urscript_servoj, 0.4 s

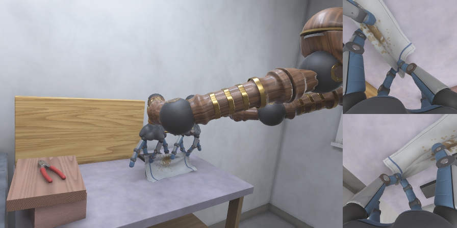R joints -65 67 77 61 -64 -90 -7, 701 206 975, -1 -1 -100, 97 23 -1, 0, tips 0 -6 180, 116 0 177, 0 12 179, -124 0 174. L joints 65 67 -90 92 67 -91 41, 681 445 974, -1 0 -100, -97 -23 1, 0, tips 0 2 180, 117 0 177, 0 -16 179, -116 0 177. Torso joints 469. Camera -236 1004 1385, 80 -57 -16, -56 -82 11
servoj([-1.1359, 1.1754, 1.3461, 1.0638, -1.1230, -1.5693, -0.1183]) # right
rq_move(255) # right
set_thumb([0.000, -0.006, 0.180]) # right
set_index([0.116, 0.000, 0.177]) # right
set_middle([0.000, 0.012, 0.179]) # right
set_ring([-0.124, 0.000, 0.174]) # right
servoj([1.1320, 1.1734, -1.5757, 1.6078, 1.1751, -1.5842, 0.7097]) # left
rq_move(255) # left
set_thumb([0.000, 0.002, 0.180]) # left
set_index([0.117, 0.000, 0.177]) # left
set_middle([0.000, -0.016, 0.179]) # left
set_ring([-0.116, 0.000, 0.177]) # left
set_torso([0.469])

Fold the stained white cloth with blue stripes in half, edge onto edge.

servoj([-0.9791, 1.1771, 1.3191, 0.7898, -1.1171, -1.4611, -0.0195]) # right
set_thumb([0.000, 0.026, 0.155]) # right
set_middle([0.000, -0.032, 0.143]) # right
set_ring([-0.129, 0.000, 0.171]) # right
servoj([1.0386, 1.1330, -1.5509, 1.4296, 1.1299, -1.5268, 0.6312]) # left
set_thumb([0.000, -0.030, 0.156]) # left
set_index([0.116, 0.000, 0.177]) # left
set_middle([0.000, 0.028, 0.145]) # left
set_ring([-0.115, 0.000, 0.177]) # left
